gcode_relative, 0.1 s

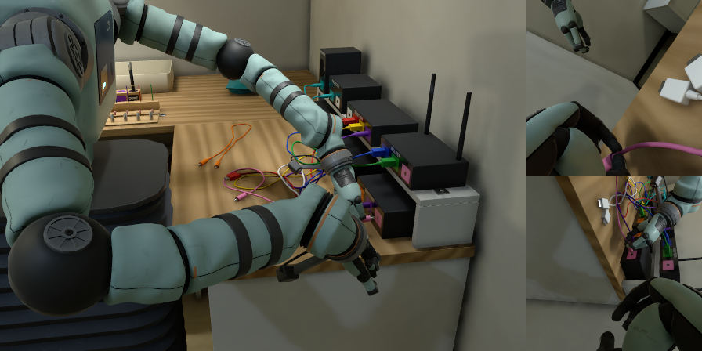R 491 -331 73, 50 -18 -85, 33 94 0, 8, tips 14 25 91, 15 54 92, 5 37 63. L 539 -90 25, 28 -7 -96, -10 99 -10, 0, tips 13 -28 90, 16 -41 92, 5 -38 52. Base. Camera 252 -894 531, 12 90 -43, 99 -14 -2

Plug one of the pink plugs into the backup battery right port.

T1 G91 G1 X0.0 Y0.0 Z0.0 A0.0 B0.0 C0.0 S8.1
T2 G91 G1 X0.3 Y0.4 Z0.1 A-0.1 B0.8 C0.8 S0.0
